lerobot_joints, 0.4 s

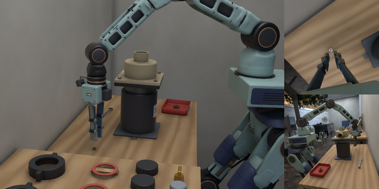R joints -11 59 5 75 -6 46 44, 609 147 65, -1 0 -100, -43 -90 1, 20. Torso joints 354. Camera 507 1360 571, -4 -96 -28, -100 3 4
{"j1.pos": -11.4, "j2.pos": 59.0, "j3.pos": 4.8, "j4.pos": 75.4, "j5.pos": -5.7, "j6.pos": 46.4, "j7.pos": 43.6, "grip.pos": 15, "t1.pos": 354.0}

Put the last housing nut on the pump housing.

{"j1.pos": -10.6, "j2.pos": 62.3, "j3.pos": 5.8, "j4.pos": 73.4, "j5.pos": -7.3, "j6.pos": 44.3, "j7.pos": 38.7, "grip.pos": 15, "t1.pos": 354.1}
